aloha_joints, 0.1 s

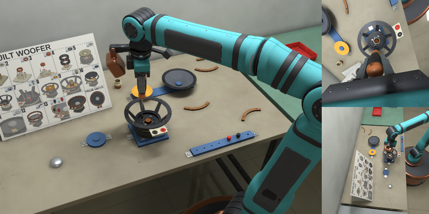R joints -39 -13 109 0 84 -44, 417 288 217, 1 0 -100, -99 12 -1, 33. Camera -450 467 901, 72 -21 -66, -25 -97 3
[-0.682, -0.235, 1.901, -0.005, 1.470, -0.767, 0.30]

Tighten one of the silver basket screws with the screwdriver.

[-0.682, -0.230, 1.900, -0.010, 1.477, -0.198, 0.21]
